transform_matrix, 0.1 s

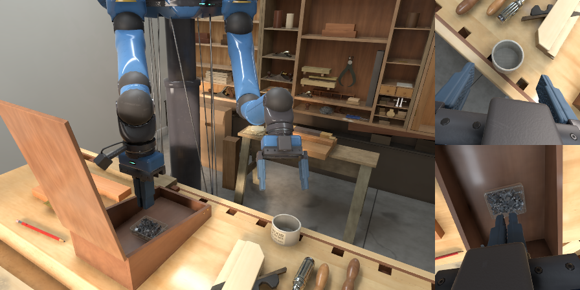R 744 -200 97, 6 0 -100, 71 70 5, 7. L 769 132 109, 63 -14 -76, -21 -98 0, 94. Camera 1354 -178 512, -88 21 -42, 23 97 1
right matrix: -0.701 0.710 0.064 0.744 0.712 0.702 0.000 -0.200 -0.044 0.046 -0.998 0.097; gripper: 0.007
left matrix: 0.746 -0.211 0.632 0.769 -0.161 -0.978 -0.136 0.132 0.646 0.000 -0.763 0.109; gripper: 0.094

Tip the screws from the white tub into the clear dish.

right matrix: -0.700 0.711 0.064 0.744 0.713 0.702 0.001 -0.200 -0.044 0.047 -0.998 0.097; gripper: 0.008
left matrix: 0.747 -0.211 0.631 0.769 -0.161 -0.978 -0.136 0.132 0.646 0.000 -0.764 0.109
